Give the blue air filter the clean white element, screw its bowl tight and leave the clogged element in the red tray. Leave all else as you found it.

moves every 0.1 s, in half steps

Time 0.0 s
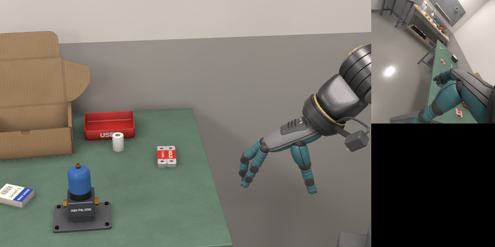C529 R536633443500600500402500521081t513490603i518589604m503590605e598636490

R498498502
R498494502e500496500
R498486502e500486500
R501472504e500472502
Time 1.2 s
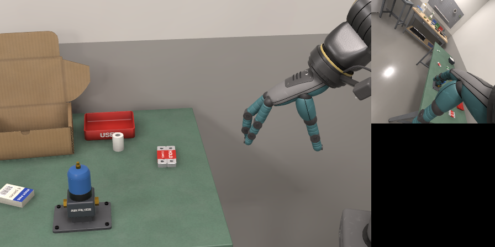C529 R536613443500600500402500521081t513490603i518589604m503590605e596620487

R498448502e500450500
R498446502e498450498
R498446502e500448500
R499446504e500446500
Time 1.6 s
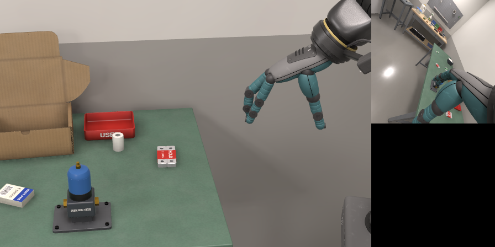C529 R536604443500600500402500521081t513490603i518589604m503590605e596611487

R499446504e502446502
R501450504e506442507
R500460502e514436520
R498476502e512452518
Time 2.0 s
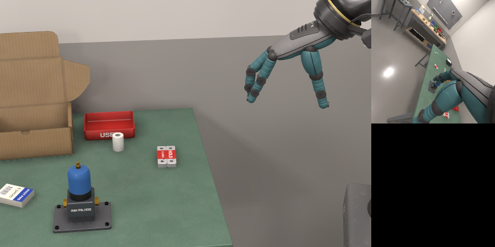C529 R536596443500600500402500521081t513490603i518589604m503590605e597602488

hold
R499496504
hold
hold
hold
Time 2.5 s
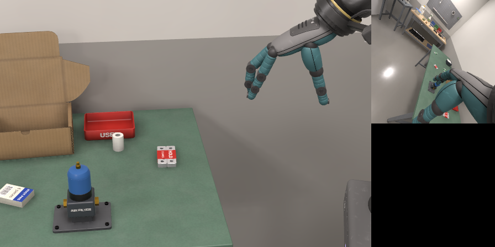C529 R536595443500600500402500521081t513490603i519589604m504590605e598598490

hold
hold
Ri501500500
Rm501500500
Ri502500500m502500500
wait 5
B503498503
B512494511
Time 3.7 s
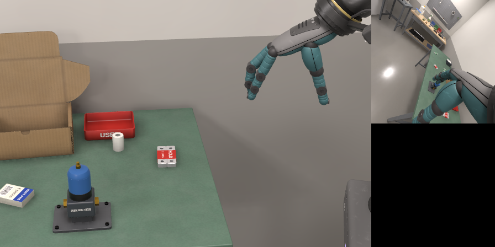C529 R536595443500600500402500521081t513490603i520589604m505590605e598598490

B525488523
B538483533
B548479542
B554476548
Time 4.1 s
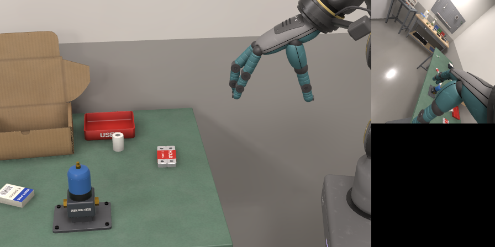C529 R529595445500600500401500512081t513490603i520589604m505590605e587598496

B558474552
B559474553
B557475551
B551478546
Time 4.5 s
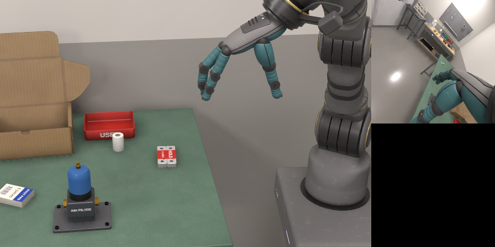C529 R518595445500600500400500497081t513490603i520589604m505590605e568598504

B542481538
B531486528
B519491517
hold
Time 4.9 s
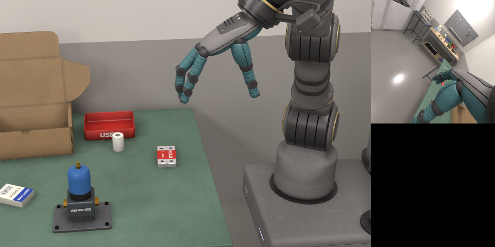C529 R512595444500600500401500489081t513490603i520589604m505590605e557598508

hold
hold
hold
hold
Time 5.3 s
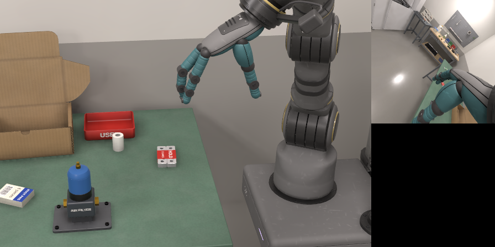C529 R512595444500600500401500488081t513490603i520589604m505590605e556598508

R477508523500506500500t500504501i500493501m500496500
R456516545500510500500t500509501m500490500
R428528576500516500500i500494501m500489500
R412534594500518500500t500506500i500495500m500495500
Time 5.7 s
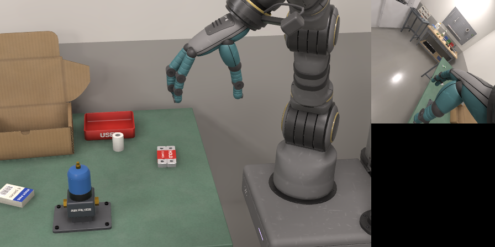C529 R507598450500600500400500493072t513497605i520582605m505581605e557596514

R401540605500520500500t500501500i500499500
R398540608500522500500t500511501i500494500m500495500
R396542608500522500500t500502500i500499500m500498500
R396542608500524500500t500509500i500497500m500496500
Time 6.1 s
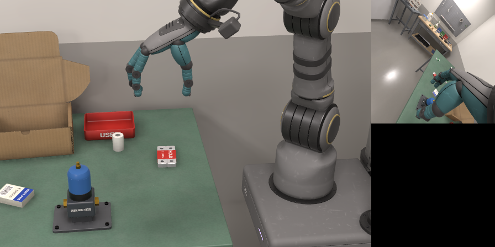C529 R490605468500600500400500506060t513504605i520577606m505577605e558593525

R396542608500526500500t500497500i500501500m500501500
R396540608500526500500t500497500
R396540608500526500500
R396542608500526502500
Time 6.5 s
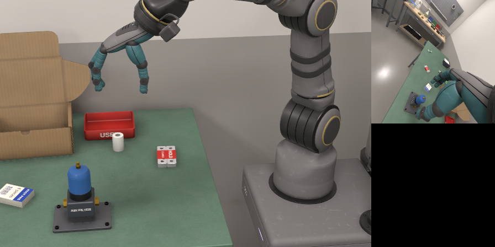C529 R472612486501600500402501521063t513502605i520578606m505577605e556592528

R398546606500526502500
R401552605500526502500
R405566599500526500500
R412580592500526500500
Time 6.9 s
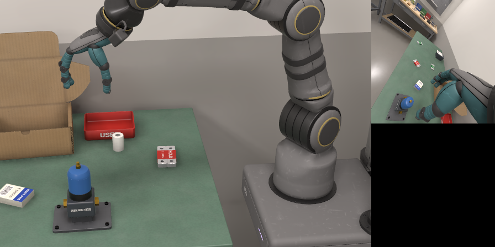C529 R455621504500600500407500536063t513502605i520578606m505578605e550594527

R431602572500524500500
R451622552500524502500
R472638529500522502500
R488640513500520502500
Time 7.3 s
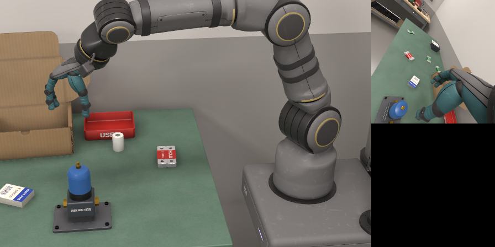C529 R445641514500600500413501549063t513502605i520578606m505578605e545596525

R498620504500518500500
R502592500500516500500
R502554500
hold
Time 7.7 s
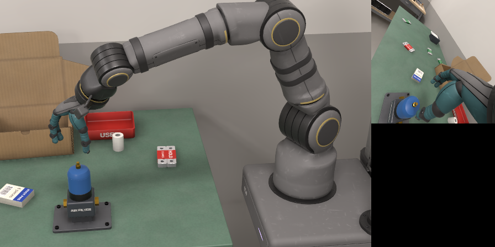C529 R445658514500600500418501557063t513502605i520578606m505578605e542597523

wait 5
R498498502
hold
hold
hold
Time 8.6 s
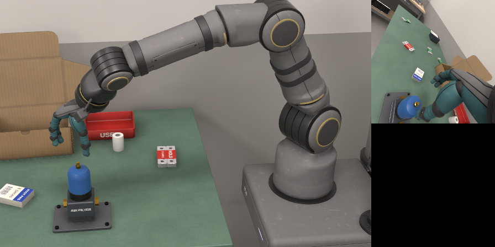C529 R445659514500600500418500557063t513502605i520578606m505578605e542597522

R506512497500528500500t500501500i500499500m500497500
R513528492500558500500t500503500i500496500m500495500
R513550490502586500500
R509566493502600500500t500503500i500497500
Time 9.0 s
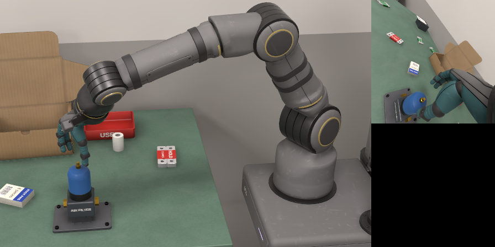C529 R446663513500600499436501577058t513504605i520575606m505573605e539600518

R504576498502608500500t500503500i500499500m500498500
R502576500500608500500t501515499i500493500m500492499
R500564500500600500500t500501500i500500499m500499500
R500548500500586500500i500501500m500502500
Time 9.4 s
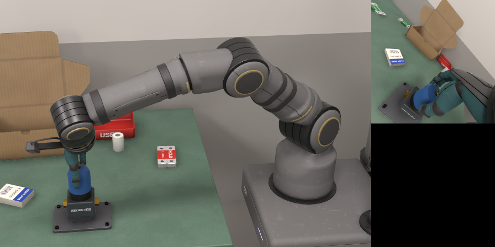C529 R447676512500600500501500600048t513510605i520571605m505569605e525614508

R500528502500558500500t499494500
R502512502
Rt500499500m500501500
hold
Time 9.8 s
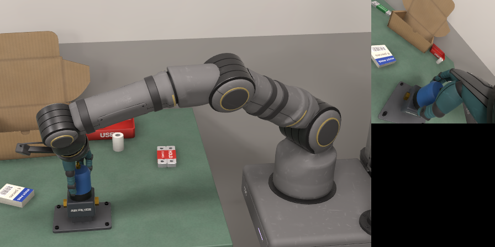C529 R447679512500600500519500598054t513506605i520573606m505572605e520621507

R500498502500500500500
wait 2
Rt500501500i500499500m500497500
Rt500503500i500496500m500495500
R500500500500498500500m500495500
Rt500503500i500496500m500495500
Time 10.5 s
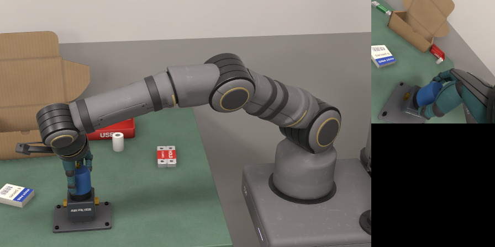C529 R447679512500600500519500598049t513508605i520570606m505568605e520621507

Rt500503500i500496500m500495500
Rt500503500i500496500m500498500
R500498502500498500500t500504500i500495500m500501500
Rt500504500i500495500m500501500
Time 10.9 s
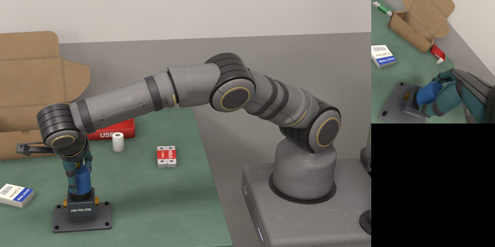C529 R447679512500600500518500598043t513511605i520566606m505567605e520621507

Rt500500499i500499500m500499500
Rt501514497i499492498m500492498
R500500500500498500500t502529493i499485497m500485496
R500500500500496500500t503538487i498480495m499481494
R502498502500482500500
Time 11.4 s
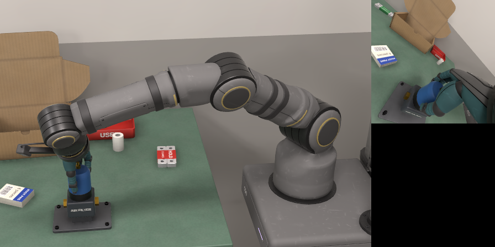C529 R447679512500600500516500599038t513514604i520564605m504565605e520620507

R502498502500466500500t504538486i497479494m500480493
R502498502500450500500
R500498502500438500500t501537486
R498498502500428500500
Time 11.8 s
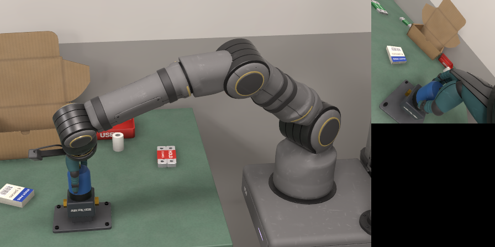C529 R447679512500600500487500599036t520515604i519563605m505563605e525614508

R498498502500418498500
R500498502500402500500t494537486m500483494
R500498502500388500500
R500500502500378500500t492537485
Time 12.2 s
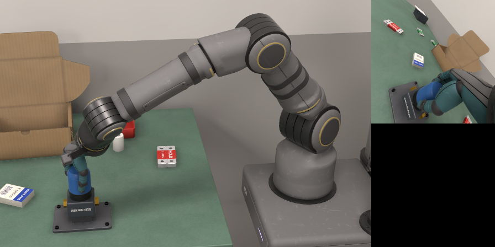C529 R447679512500600500435500576036t519514604i519563605m504563605e535604513

R502500502500376500500
R502500504500378500500t494538486i499480495m501482494
R503500506498384498500
R501500508498392498500
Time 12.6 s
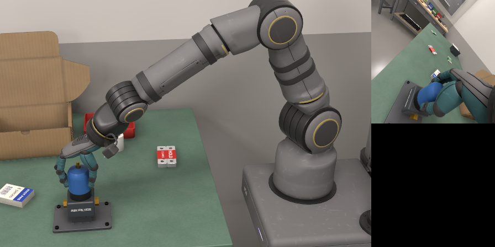C529 R447679511501600500401501514036t512514604i520562605m506565605e541597525

R501500510500400500500
R499502510500404500500
R499502510498400500500i498482495
R497500510498394498500
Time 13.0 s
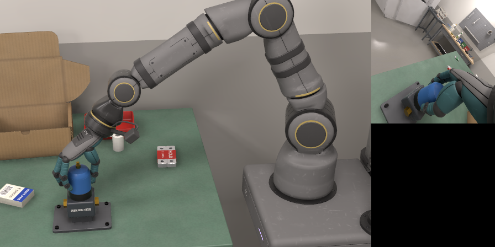C529 R448679511500600502410501456036t511514604i521562605m507565605e539597537

R495500509496386498500
R495498509496378498500t502537486m498480493
R493496509494374499500
R493496507496374500500
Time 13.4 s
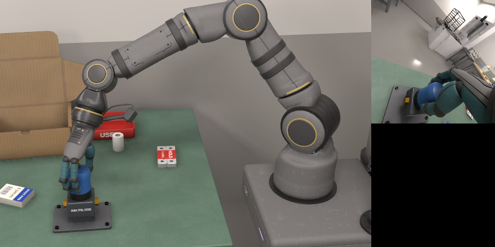C529 R448679512500600502453501412036t511514604i521561605m506564605e529605551

R491496507496374498500t503538486
R491494505498376498500
R491494505498386498500
R493494505500402500500
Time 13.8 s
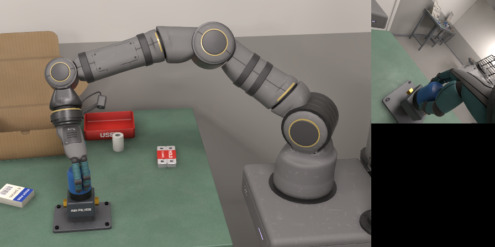C529 R448679512500600500531500405036t515514605i522562605m506564605e514621552

R494494503500432498500
hold
hold
hold
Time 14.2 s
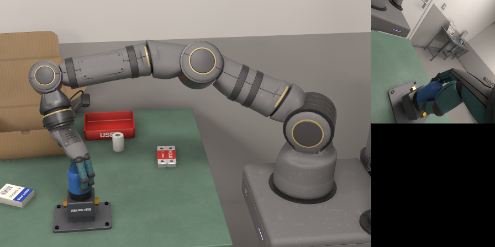C529 R448679512500600501552500415036t515515605i522562605m506564605e508630547

hold
R498500500500500500500
hold
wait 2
R498500500500500500500t498537486
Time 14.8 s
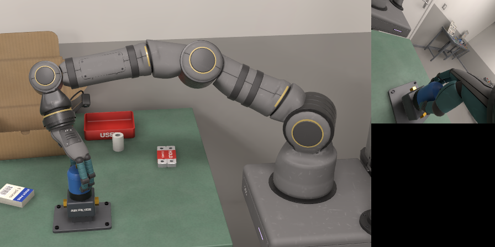C529 R448679512500600501552501415036t515514605i521562605m506564605e508629547

hold
hold
hold
R494496499t499531491i497485496m500484495
R492494499498506498500t499512498i499494499m500494499
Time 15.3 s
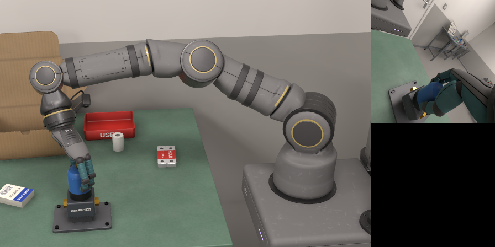C529 R448679512500600501553501415036t515514605i521562605m506564605e508629547

R492494501498520498500t500499500i500501500m499500500
R494496501498540500500i500501500m499501500
R496496502500572500500t499499500i500501500m499501500
R500498502500602500500t499498500i499501500m500502500
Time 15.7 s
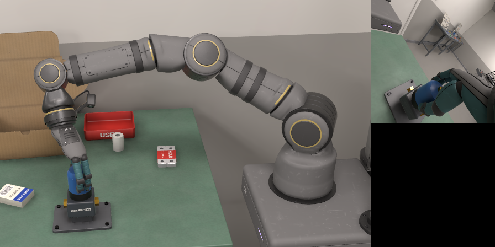C529 R447678512500600500535501406042t515512605i522566606m505566606e511624550

R502500504500622500500t499495500i499503500m500505500
R502500504498630500500t499493499i499507499m500507499
R502502504498634500500t499496500i499505500m500504500
R500502504498634500500t499499500i499502500m500500499
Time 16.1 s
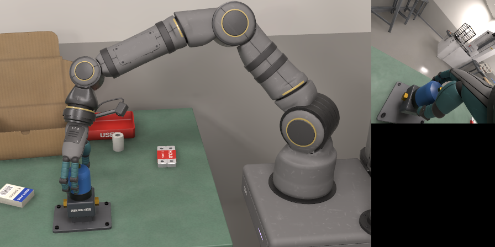C529 R447678512500600501464501407053t514506604i521571605m505572605e526608553

R502502504498634500500t499502500m500498500
R500502502500630500500m500499500
R500498502500620502500
R498496500500608502500
